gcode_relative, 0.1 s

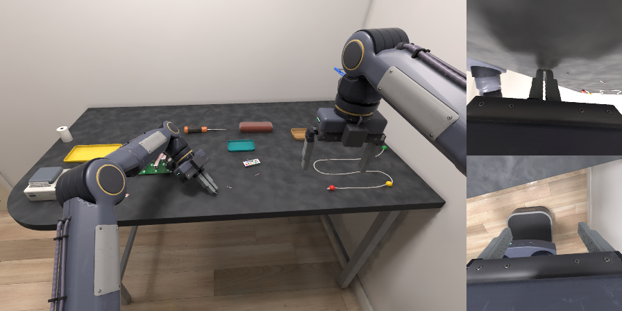R 445 -185 241, 0 0 -100, 0 -100 0, 110. L 567 106 20, -35 -67 -65, 89 -46 -1, 4. Camera 59 6 558, 78 5 -62, 7 -100 0

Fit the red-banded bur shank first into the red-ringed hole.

T2 G91 G1 X2.1 Y-2.1 Z4.7 A1.2 B-0.8 C-1.3 S0.4
